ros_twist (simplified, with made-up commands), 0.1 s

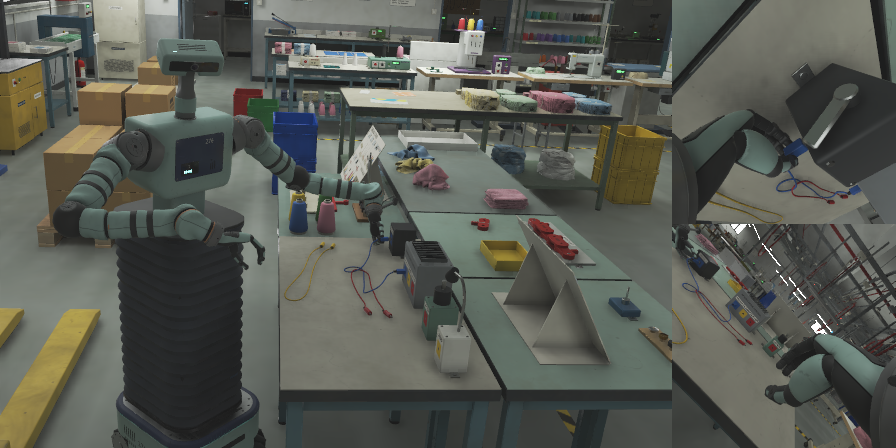R 501 -168 200, 30 30 -90, 58 70 42, 25, tips 12 21 104, 18 59 105, 4 58 105. L 411 552 52, 77 -63 -8, 13 4 99, 7, tips 11 -30 104, 18 -50 106, 4 -50 105. Base. Camera 1678 -1292 914, -59 73 -34, 77 64 5

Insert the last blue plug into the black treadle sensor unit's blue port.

right_twist: {linear: {x: 0.000, y: 0.000, z: 0.000}, angular: {x: 0.00, y: 0.00, z: 0.00}}
right_gripper: {position: 0.025}
right_thumb: {thumb_x: 0.000, thumb_y: 0.000, thumb_z: 0.000}
right_index: {index_x: 0.000, index_y: 0.000, index_z: 0.000}
right_middle: {middle_x: 0.000, middle_y: 0.000, middle_z: 0.000}
left_twist: {linear: {x: 0.006, y: 0.003, z: 0.000}, angular: {x: 0.00, y: 0.00, z: 0.00}}
left_gripper: {position: 0.000}
left_thumb: {thumb_x: 0.019, thumb_y: -0.102, thumb_z: -0.071}
left_index: {index_x: -0.007, index_y: 0.071, index_z: -0.044}
left_middle: {middle_x: -0.001, middle_y: 0.040, middle_z: -0.020}
cmd_vel: {linear: {x: 0.000, y: 0.000}, angular: {z: 0.00}}
